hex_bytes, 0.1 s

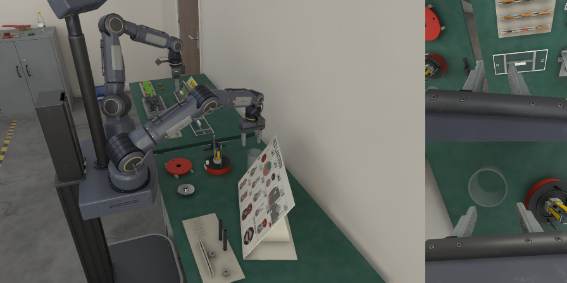R 174 835 1322, 0 100 0, -95 0 -32, 66. L -189 675 1604, 0 100 0, -12 0 99, 40. Base. Camera 983, -1 53 85, 100 1 0

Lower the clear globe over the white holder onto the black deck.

83D7E784E80080080036E800800800800800800A2F800800800
